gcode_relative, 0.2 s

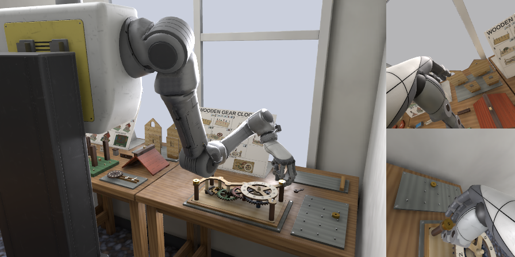R 492 -496 98, 1 0 -100, -65 -76 0, 29, tips 15 28 134, 25 73 135, 7 73 136, -11 43 71. L 650 202 369, 0 0 -100, -100 0 0, 104, tips 9 10 133, 25 -112 135, 6 -113 135, -11 -113 131. Base. Camera -565 -525 607, 90 32 -29, 33 -94 -2

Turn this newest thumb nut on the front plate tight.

T1 G91 G1 X-0.2 Y-0.2 Z1.4 A0.1 B0.2 C23.1 S29.1
T2 G91 G1 X-0.4 Y0.2 Z0.2
